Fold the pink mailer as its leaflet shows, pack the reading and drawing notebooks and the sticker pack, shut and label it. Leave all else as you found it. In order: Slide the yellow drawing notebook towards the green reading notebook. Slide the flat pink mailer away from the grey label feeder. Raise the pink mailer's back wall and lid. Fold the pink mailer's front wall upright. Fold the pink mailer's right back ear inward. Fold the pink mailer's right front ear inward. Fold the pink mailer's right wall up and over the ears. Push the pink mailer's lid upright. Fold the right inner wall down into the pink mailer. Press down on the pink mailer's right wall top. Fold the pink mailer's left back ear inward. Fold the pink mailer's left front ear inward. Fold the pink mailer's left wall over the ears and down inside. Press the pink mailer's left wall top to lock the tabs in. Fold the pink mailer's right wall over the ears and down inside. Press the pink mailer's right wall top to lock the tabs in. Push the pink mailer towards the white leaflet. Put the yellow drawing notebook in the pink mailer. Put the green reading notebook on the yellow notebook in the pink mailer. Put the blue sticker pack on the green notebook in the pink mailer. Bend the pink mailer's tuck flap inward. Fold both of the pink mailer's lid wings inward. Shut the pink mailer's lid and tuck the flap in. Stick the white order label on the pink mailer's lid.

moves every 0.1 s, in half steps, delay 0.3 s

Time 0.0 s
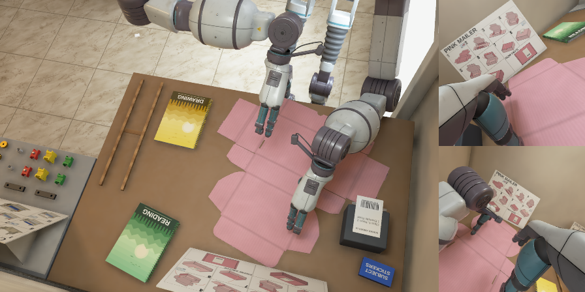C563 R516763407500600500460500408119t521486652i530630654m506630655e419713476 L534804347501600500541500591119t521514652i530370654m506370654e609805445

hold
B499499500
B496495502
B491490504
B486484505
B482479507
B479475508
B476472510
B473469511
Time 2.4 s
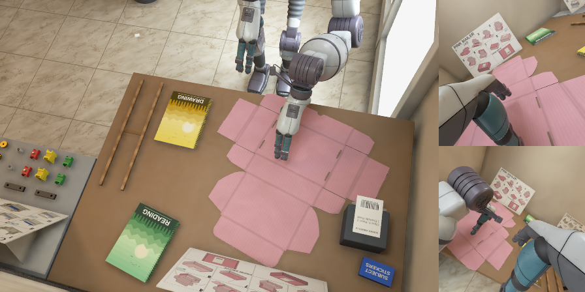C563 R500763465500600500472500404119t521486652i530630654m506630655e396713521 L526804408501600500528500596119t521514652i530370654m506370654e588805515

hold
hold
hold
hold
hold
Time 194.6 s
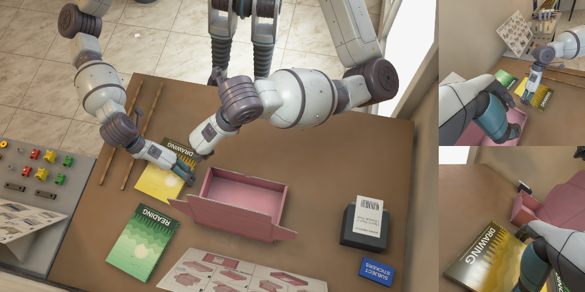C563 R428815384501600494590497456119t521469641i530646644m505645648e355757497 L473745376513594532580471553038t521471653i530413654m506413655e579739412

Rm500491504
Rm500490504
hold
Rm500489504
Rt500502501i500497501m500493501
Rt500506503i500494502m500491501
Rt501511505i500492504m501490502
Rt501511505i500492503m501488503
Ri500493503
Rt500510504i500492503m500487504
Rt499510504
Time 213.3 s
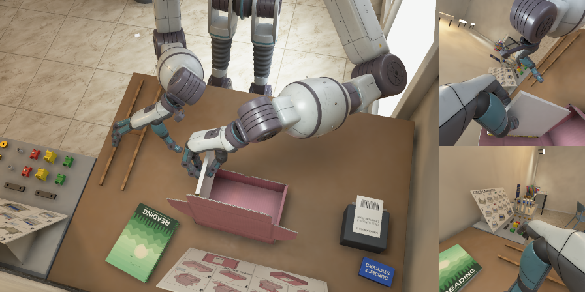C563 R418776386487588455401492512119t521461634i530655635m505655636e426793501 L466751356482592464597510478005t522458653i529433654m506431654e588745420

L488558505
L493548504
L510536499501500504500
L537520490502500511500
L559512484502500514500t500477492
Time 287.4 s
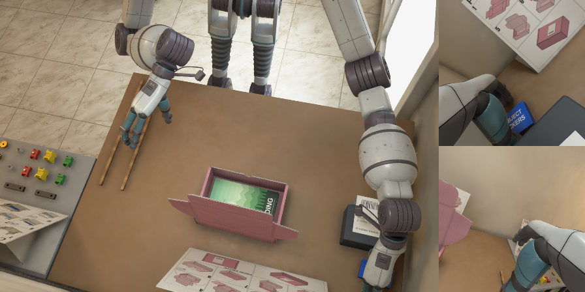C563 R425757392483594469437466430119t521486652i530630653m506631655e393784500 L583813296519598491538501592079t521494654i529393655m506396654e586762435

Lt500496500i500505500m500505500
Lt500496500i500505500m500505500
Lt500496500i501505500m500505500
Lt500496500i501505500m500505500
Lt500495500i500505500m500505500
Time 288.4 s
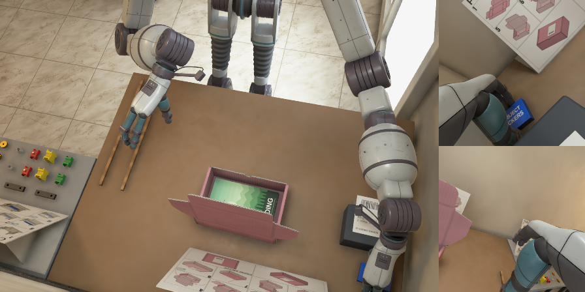C563 R425757392483594469437466430119t521486652i530630653m506631655e393784500 L583813296519598491538501592055t521484654i530406655m506411655e586762435

Li500506500
Lt500497501i500501500m500501500
Lt500491500i500503499m500503499
Lt501485499i500506498m500504498
Lt501483498i500509498m500505498
Lt501485498i500510498m500505499
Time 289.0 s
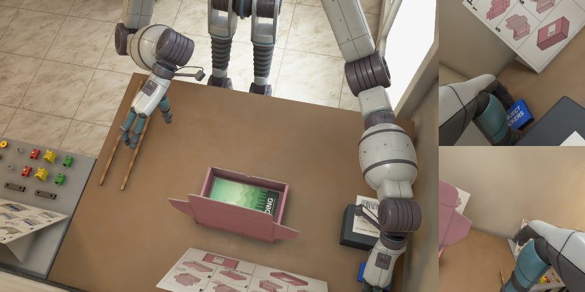C563 R425757392483594469437466430119t521486652i530630653m506631655e393784500 L583813295519598491538501592054t521485653i530411655m506410655e586762435

Lt501485498i500511498m500506499
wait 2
L500468500
L501434501e509492495
L501412499
L500416500
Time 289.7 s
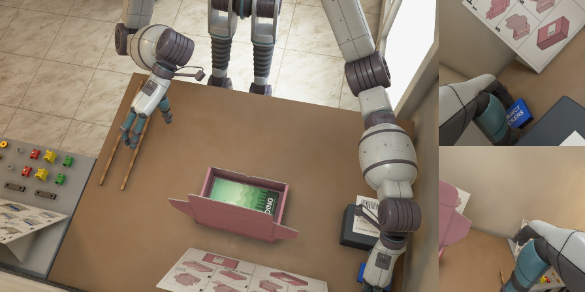C563 R425757392483594469437466430119t521486652i530630653m506631655e393784500 L583813296519598491538501592049t522481653i530411654m506411654e586762435

L499416499500494500500
L499420496501486501500
L500446497501476501500
L501472504500466500500
L507490531501462499500
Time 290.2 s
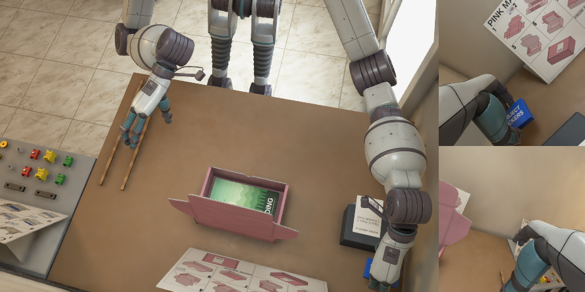C563 R425757392483594469437466430119t521486652i530630653m506631655e393784500 L583793296519598491537501593049t521481653i530411654m506412654e590759434

L517490560501464499500
L524492586500468500500
L525494602500472500500
L514494607501474499500
L494494603501476499500e503542568
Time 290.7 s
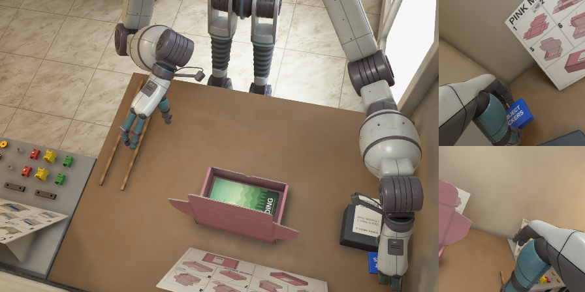C563 R425757392483594469437466430119t521486652i530630653m506631655e393784500 L585784302520598497509501600049t521481653i530411654m506412654e589762437

L458500587503480500500
L426502570504484499500
L404502549504488499500
L396502535503490500500
L393502528503492500500
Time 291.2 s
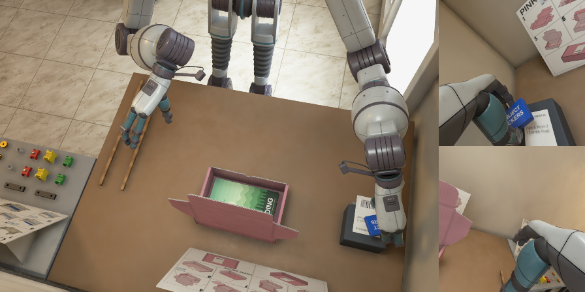C563 R425757392483594469437466430119t521486652i530630653m506631655e393784500 L585782328520598501485502599049t521481653i530411654m506412654e592773456

L391504526501492499500
L391504526501492499500
L391502526503492500500
L391500523503494500500
L393502525500494500500
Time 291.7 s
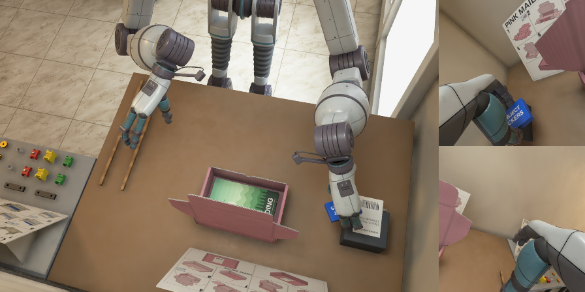C563 R425757392483594469437466430119t521486652i530630653m506631655e393784500 L558783338520598504476501597049t521481653i530411654m506412654e578780457

L393504525500492500500e437510490
L394502526500492500500
L394502526503492500500
L393502525503492500500
L393502525500492500500
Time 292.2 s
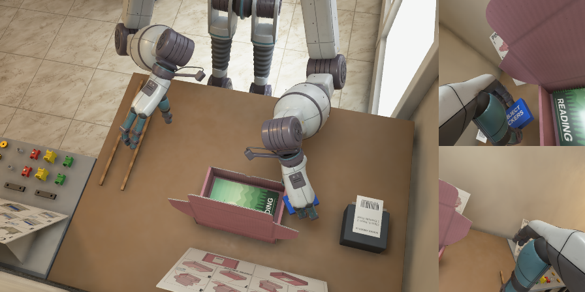C563 R425757392483594469437466430119t521486652i530630653m506631655e393784500 L529784345520598505469501595049t521481653i530411654m506412654e560784454

L394504524500494500500
L398508522500494500500e432498494
L409516519500494500500e439498499
L437538511501496501500e460502510
L465554500501498501500
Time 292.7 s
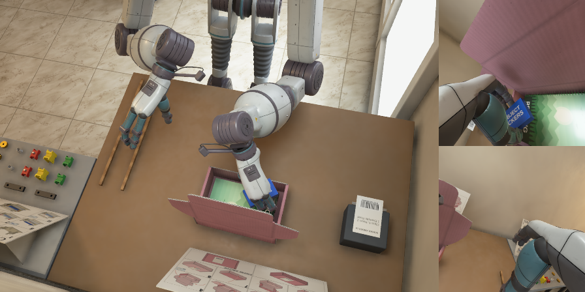C563 R425757392483594469437466430119t521486652i530630653m506631655e393784500 L500784351520598507462501592049t521481653i530411654m506412654e540785453

L488562492
L496564490
L499564490
L498560491
L497536494
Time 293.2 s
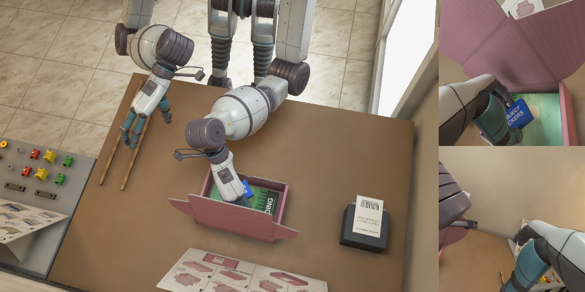C563 R425757392483594469437466430119t521486652i530630653m506631655e393784500 L485795353519598508459500591049t521481653i530411654m506412654e530786455

hold
hold
hold
Le509500495
Le529494479
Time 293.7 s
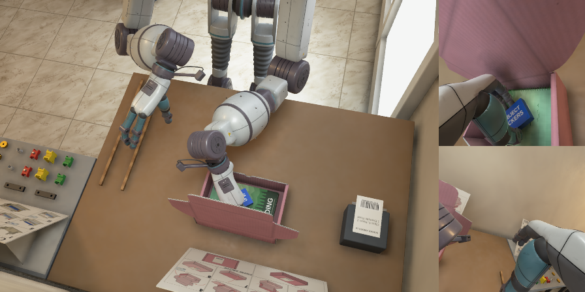C563 R425757392483594469437466430119t521486652i530630653m506631655e393784500 L485806351519598508459501591049t521482653i530412654m506412654e530787458

Le548486464
L501502499e556480457
Le554476456
L500502500e553472454
Le550470454
